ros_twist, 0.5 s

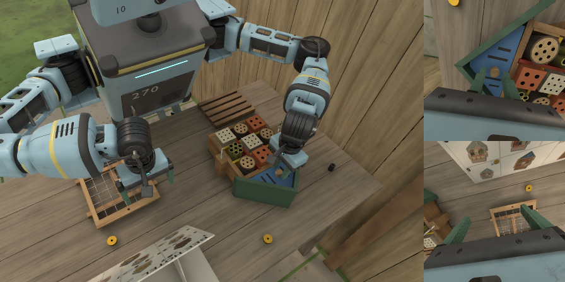R 437 -182 1000, 0 0 -100, 0 -100 0, 110. L 537 205 924, 0 0 -100, -100 1 0, 35. Base. Camera 827 -246 1651, -53 35 -77, 52 85 2

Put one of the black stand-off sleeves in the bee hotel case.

right_twist: {linear: {x: 0.000, y: 0.000, z: 0.000}, angular: {x: 0.00, y: 0.00, z: 0.00}}
right_gripper: {position: 0.110}
left_twist: {linear: {x: 0.096, y: 0.138, z: 0.053}, angular: {x: 0.00, y: 0.00, z: 0.29}}
left_gripper: {position: 0.040}
cmd_vel: {linear: {x: 0.000, y: 0.000}, angular: {z: 0.000}}
